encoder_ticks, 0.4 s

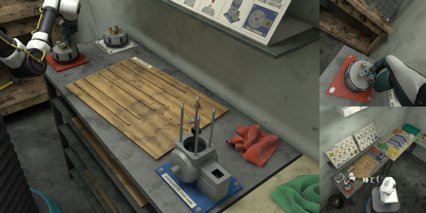R joints 20 17 95 36 -83 -28, 524 -271 96, 0 1 -100, 84 54 0, 8, tips 14 35 124, 23 57 125, 6 58 125, -10 41 57, -22 40 52. Torso joints 449. Base. Camera -740 -844 759, 78 10 -61, 13 -99 0
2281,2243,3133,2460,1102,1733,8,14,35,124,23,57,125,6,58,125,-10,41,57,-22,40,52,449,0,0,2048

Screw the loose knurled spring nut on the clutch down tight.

2240,2101,3171,2043,1150,2138,0,18,63,112,21,44,120,5,46,119,-10,42,56,-22,41,51,449,0,0,2048
